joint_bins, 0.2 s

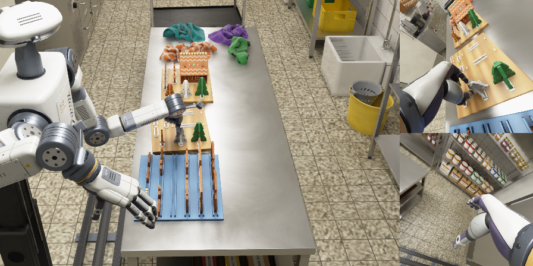R joints 52 117 -26 108 113 -74 5, 365 -507 1430, 0 0 -100, 100 0 0, 96, tips 15 -12 123, 21 106 124, 4 106 125, -13 107 122, -28 104 102. L joints 9 11 15 94 -30 -97 76, 444 489 945, 1 3 -100, 14 -99 -3, 11, tips 15 -29 124, 15 -65 125, 7 -43 71, -10 -41 63, -21 -39 59. Torso joints 898. Base. Camera 511 -1254 2189, 1 81 -59, 100 -1 1

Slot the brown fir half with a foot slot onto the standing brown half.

128 128 128 128 128 128 128 255 128 128 128 128 128 128 128 128 128 128 128 128 128 128 128 131 129 129 141 127 114 118 29 128 128 128 128 128 128 128 128 129 128 128 128 128 128 128 128 128 128 128
